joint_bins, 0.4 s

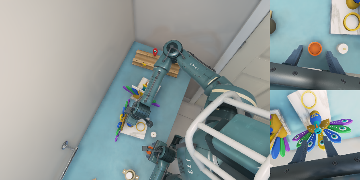R joints 83 31 -103 118 56 -78 92, 423 -79 166, 35 1 -94, -1 100 1, 43. L joints 26 22 -86 125 8 -102 -94, 246 30 52, 34 -1 -94, -5 -100 -1, 64. Torso joints 488. Base. Camera 253 124 1163, 19 -32 -93, -91 -42 -4

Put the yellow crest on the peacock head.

153 156 142 124 163 117 141 100 128 128 128 129 129 127 128 149 126 128 128 128
